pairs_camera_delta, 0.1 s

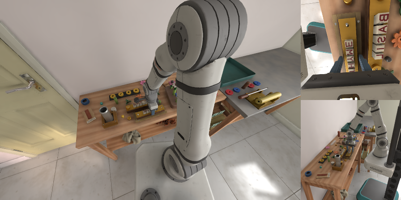R 6 70 716, 1 61 79, -33 -75 58, 50. Base. Camera 647, 0 -61 -79

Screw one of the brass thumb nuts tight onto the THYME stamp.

position x=+0 y=-6 z=-8 rotation rx=+0.0 ry=+0.0 rz=+0.0 grip=+6
